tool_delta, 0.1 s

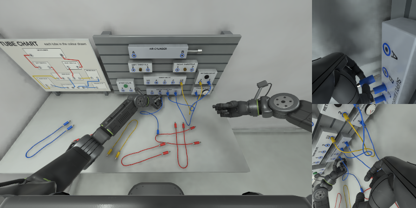R 240 393 299, -100 7 5, 9 85 51, 15, tips 14 20 90, 14 58 91, 5 36 62, -8 34 55, -18 32 50. L 41 551 484, 84 1 53, 0 -100 1, 1, tips 15 -29 90, 15 -48 91, 5 -37 53, -9 -35 47, -18 -35 43. Base. Head 0 52. Camera 613, 0 78 62, 100 0 0

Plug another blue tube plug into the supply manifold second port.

R500500500500500500501t500500500m500500500r500500500l500500500 L506500503500499498499t502487493i503513492m500500500r500500500l500500500 B500500500 E500499
